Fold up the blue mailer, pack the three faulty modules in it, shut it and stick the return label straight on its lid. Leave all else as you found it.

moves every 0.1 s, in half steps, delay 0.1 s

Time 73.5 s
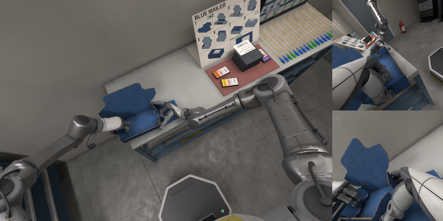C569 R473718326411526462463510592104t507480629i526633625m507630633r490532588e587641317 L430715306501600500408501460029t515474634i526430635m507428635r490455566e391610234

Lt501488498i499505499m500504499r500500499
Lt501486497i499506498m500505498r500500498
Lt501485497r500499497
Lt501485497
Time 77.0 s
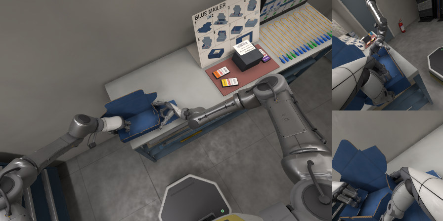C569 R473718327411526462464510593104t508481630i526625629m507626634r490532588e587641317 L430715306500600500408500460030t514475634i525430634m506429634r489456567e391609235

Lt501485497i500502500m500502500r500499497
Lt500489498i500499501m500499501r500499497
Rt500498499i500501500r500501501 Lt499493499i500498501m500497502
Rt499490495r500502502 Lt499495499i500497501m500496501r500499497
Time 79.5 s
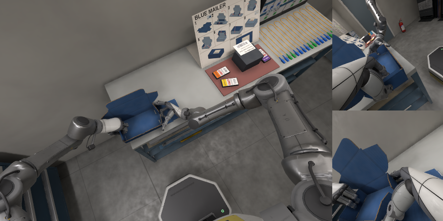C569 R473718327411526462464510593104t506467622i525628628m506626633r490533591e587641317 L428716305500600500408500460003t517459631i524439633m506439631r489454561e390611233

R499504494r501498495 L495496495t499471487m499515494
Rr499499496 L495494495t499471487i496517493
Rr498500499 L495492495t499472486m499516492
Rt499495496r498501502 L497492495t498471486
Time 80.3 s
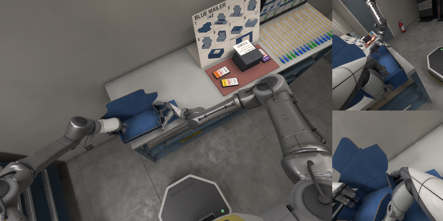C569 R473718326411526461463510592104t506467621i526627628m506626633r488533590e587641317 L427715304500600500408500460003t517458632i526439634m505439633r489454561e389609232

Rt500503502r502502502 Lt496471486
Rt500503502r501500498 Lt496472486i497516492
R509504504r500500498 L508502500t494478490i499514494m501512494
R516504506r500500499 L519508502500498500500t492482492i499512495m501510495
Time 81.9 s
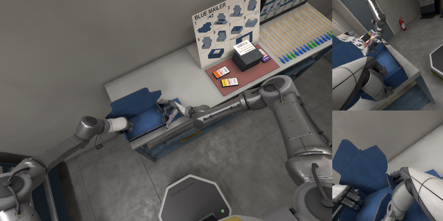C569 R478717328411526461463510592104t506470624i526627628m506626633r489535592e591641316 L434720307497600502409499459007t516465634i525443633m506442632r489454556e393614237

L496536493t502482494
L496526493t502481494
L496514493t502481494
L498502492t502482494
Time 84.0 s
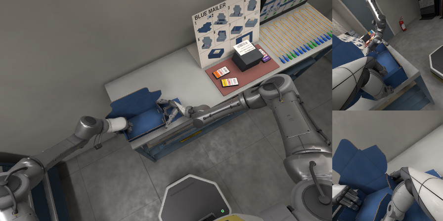C569 R478718329411526462463510592104t507472625i526626629m506626633r489534591e591641316 L434719307499600501409499459005t516463634i525442634m507442633r489453559e392613236

Lt501484495r500500501
L502500493497498497500t501493498i500502499m500502499
L502494489497496497500t500501500i500499500m500499500
L502490489
R502502500 L501488494t500501500m500499500
Lt500501500i500500499r500500499
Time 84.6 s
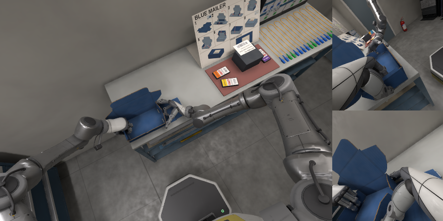C569 R478718329412526461463510592104t507472625i526626629m506626633r489534591e591640316 L434718306500600500410500457008t516464634i525440634m507440634r489453560e391612235

L501496498t500502500i500499500m500499500
L504498499t500503500i500498500m500498499
Lt500502500
hold
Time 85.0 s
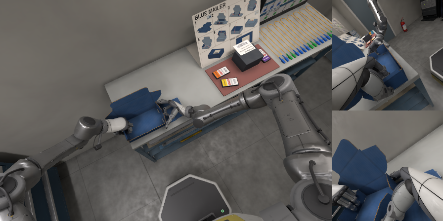C569 R478718329412526461463510592104t507472625i526626629m506626633r489534591e592640316 L434717306500600500410500457012t516466634i525438634m507438634r489453559e391611235

hold
Li499501499
Lm500501499
Lm500502499
hold
Lt500501500i500500499m500501500
L503498497t499504500i501494500m499493501r500502505
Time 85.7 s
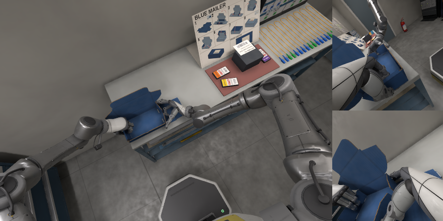C569 R478718329412526461463510592104t507472625i526626629m506626633r489534591e591640316 L435717306500600500410500457014t516467634i524436634m507437633r489453559e392611235

L507496496500498500500i501491501m499491501
L507496496500496500500i501491502m499490502r500504507
L506498499i501493501m499493501r500502507
L506498501i500496501m500495501r500501506
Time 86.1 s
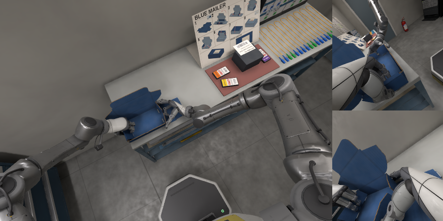C569 R478718329412526461463510592104t507472625i526626629m506626633r489534591e591640316 L436717305500600500410500456028t515471634i526427635m506427635r489456565e391611235

Lr500500505
Lt501496499
Lt501490498i499504499m500504499r500499500
Lt502483496i499508498m500508498r500500497
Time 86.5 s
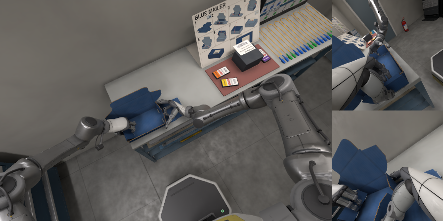C569 R478718329412526461463510592104t507472625i526626629m506626633r489534591e591640316 L436717306500600500410500456032t515472634i526424636m506423635r489457571e392610235

Lt502476493i499512497m500511496
Lt502478494m500508498r500500497
Lt501483495i500505499m500504499r500500497
Lt500490497i500499500m500498501r500500497
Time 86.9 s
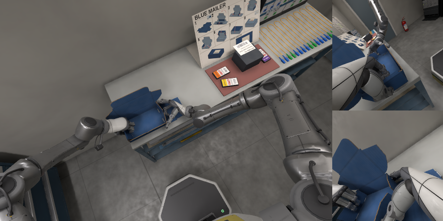C569 R479718329412526461463510592104t507472625i526627629m506626633r489534591e592640316 L436717305500600500410500456015t516464633i525433633m506433633r489457567e391610235

Lt499493498i500497501m500496501r500500497
Rt501505503 Lt498497499i500495501m500495502r500499497
Rt501508504 Lt498499499i501496501
Rt501510505 Lt498499500r500498499
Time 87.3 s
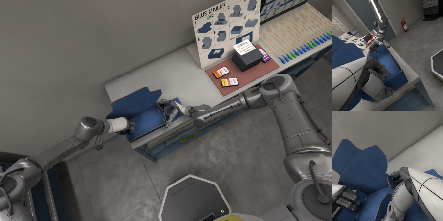C569 R479718329412526461462510592104t507473626i526627629m506626633r489534591e592640316 L436717306500600500410500456021t516466634i525429634m506429634r489456564e391610235

Lt498499500r500499501
Rt501507503 Lt499498500i500499500m501499500r500500502
Rt501507503 Lt499498499r500501503
Lt499498499m500499500r500501503
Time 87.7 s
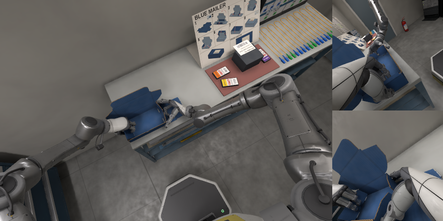C569 R479718329412526461462510592104t507475627i526627628m506626633r489534592e592640316 L436717306500600500410500456026t515469634i526427635m507427635r489455564e392610235

Lt500498499m500499500r500501503
Lt500496499m499500500
Lt500491498i500502500m500503499r500500499
Lt500487497i499504500m500505499r500500497
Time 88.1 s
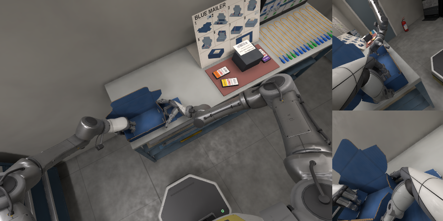C569 R479718329412526461462510592104t507475627i526627628m506626633r489534592e592640316 L436717306500600500410500456027t515470634i526427635m506426635r489456568e392610235

Lt500487497i499505499
Lt500489497m500503499r500499497
Lt499493498i500501500m500500499r500499497
L504498499t499495499i501498500m500499500
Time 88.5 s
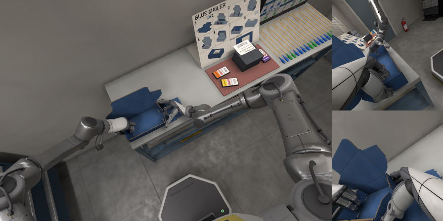C569 R479718329412526461462510592104t507475627i526627628m506626633r489534592e592640316 L436717306500600500410500456021t516467634i525430634m507430634r489456564e391610235

Lt499497500i501498501m500498501r500499499
Lt498498499i500498500m500498501r500500501
Lt499498500r500500502
Lt499498499i500499500r500501503
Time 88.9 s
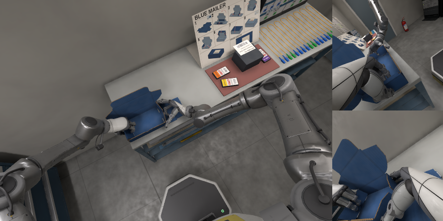C569 R479718329412526461462510592104t507476627i526627628m506626633r489534592e592640316 L436717306500600500410500456025t515469634i526428635m507428635r489455563e392610235

Lt499498499m500499500r500501503
Lt499498499r500501503
Lt499498499i500499500r500500503
Lt500493499i500501500m500502500r500500501
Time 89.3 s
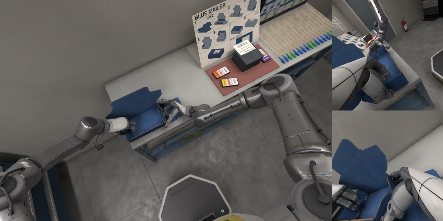C569 R479718329412526461462510592104t507476627i526627628m506626633r489534592e592640316 L436717306500600500410500456028t515470634i526427635m507426635r489456567e392610235

Lt500489498i500503499m500504499r500499498
Lt501482495i499507498m500507498
L502500500t502471489i498513496m499512495r500500497
L505502503t504461482i498517495m499516493r500499497
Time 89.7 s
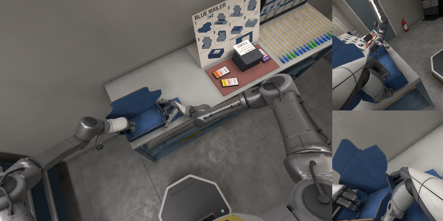C569 R479718329412526461462510592104t507476627i526627628m506626633r489534592e592640316 L436717306500600500410500456021t516467634i525430634m507430634r489455565e392610235

L507502502500502500500t504462482i498513496m499512495
L506500501t503464483i499508498m500507498r500499497
Rt500499500 L506496501t502466483i499506498m500505499r500499498
L506496499t502467484i499507498r500499498
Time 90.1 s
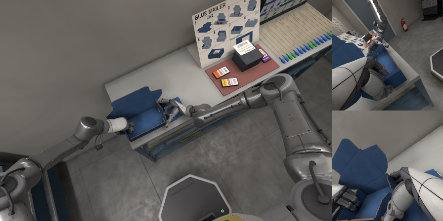C569 R479718330412526461462510592104t507475627i526627628m506626633r489535592e592640316 L435717306500600500410500456004t517459632i524439632m506439631r489454562e392611235

Rt500501500 L506494499t501468484i499508497m500507498
Rt500500499 L502492500t501469484m500507497
Rt500499499 L502490500t501469483i499509496
L500488498t501466483i499513496m499512496
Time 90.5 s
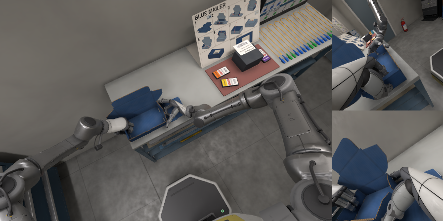C569 R479718330412527462463510592104t507472625i526627628m506626633r489535592e592640316 L435717305500600500410500457004t517457632i524438633m507438632r489453561e391610235

L500488498t501466483i499514495
L498490499t500467483i498514495m499512495
L500492498t500466482m499513494
L500494498t500466482
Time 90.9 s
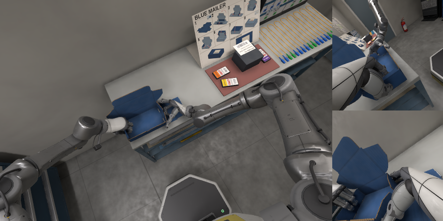C569 R479718329412526461463510592104t507472625i526627628m506626633r489534591e592640316 L435715305500600500410500457003t517457632i525438634m506438633r489453561e391609234

Lt500466482
Lt500466482i498514494
Lt499466482
Lt499467482
L502500500t498469485i498513495m500511495
L502508500t496474488i499510496m500509496
L502518500t495477490i499508497m500507497
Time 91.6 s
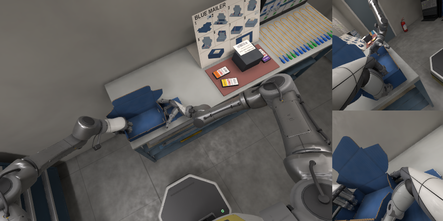C569 R479718329412526461463510592104t507472625i526627628m506626633r489534591e592640316 L435715305500600500410500457003t517457632i525438634m506438633r489453561e391609234

L504522499t495479491i500507498m500506498
Rt500502501 L504524501t494480491i499505498m500504498
L504528499t493481492m500503499
L506532499t502481493m500504498
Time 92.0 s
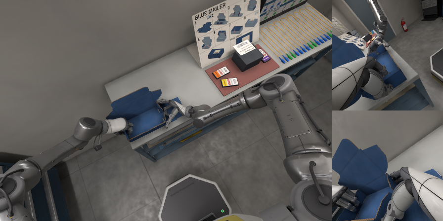C569 R479718329412526462463510592104t507472625i526627628m506626633r489535592e592640316 L434718305500600500410500456004t517458633i525438634m506438633r489453561e391612235

L504536499t502481494i499504499
Rt500503502 L503542497t502481493m500503499
L501542496t502480493
L501544496t502479493
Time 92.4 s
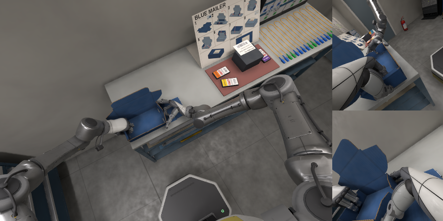C569 R479718329412526461463510592104t507472625i526628628m506626633r489535592e591641316 L435719306499600502410500457005t517462634i524440633m506440632r489453558e392613235

L501546494t502480493m500501500
Lt502479493i500501500
L498534492t502479493
L498522492t502479493
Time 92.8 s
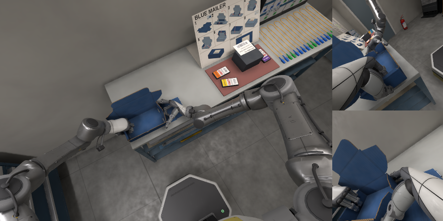C569 R479717329411526461463510592104t507474626i526628628m506626633r489535592e591641316 L435720306497600503410499457006t516463634i524441633m506441632r489454557e392614235

L501510494t502479493
L501500494t502480492
L501500496t502480493i500502499
Lt502479493i500505499m500504499
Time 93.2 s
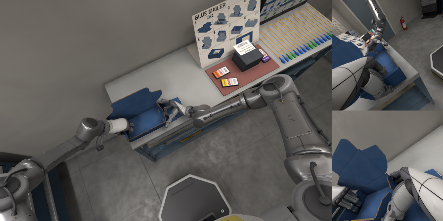C569 R479718329411526462463510592104t507473626i526627629m506626633r489534591e592641316 L435719306498600502410499457005t517461634i524440634m506440633r489453558e392613235

Lt502480493i499505498
Lt502480493m500504498
L503502495t501486495i499503498m500503498r500500501
Lt500496499i500501500m500501500
Lt500501500i501500500m500499500r500500501
Li501499500r500500501
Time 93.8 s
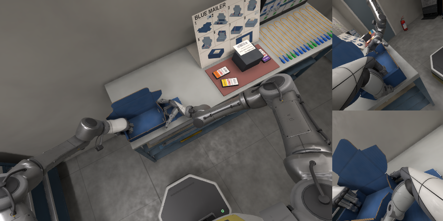C569 R479718329411526462463510592104t507473626i526626629m506626633r489534591e592640316 L435719306499600501410500457006t516462635i524439634m507439633r489453559e392613235

Li500499500m500499500r500501500
Lt500500499i500498500m500498500r500501500
Lt500502499i500496500m500496500r500501500
Lt499508499i500492501m500492501r500500503
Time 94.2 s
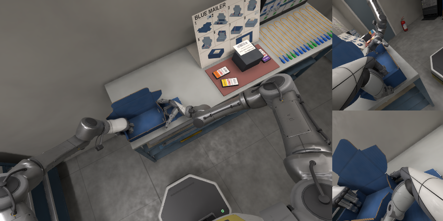C569 R479718329411526462463510592104t507473626i526626629m506626633r489534591e592640316 L435719306500600500410500457010t516464634i525438634m507438633r489453559e392613235

Lt498512499i500488501m500488501r500502505
Lt498512500i500486501m500486502r500503511
Lt498511500i501486501m500486501r500502509
Lt498510501i501487501m500487501r500502509
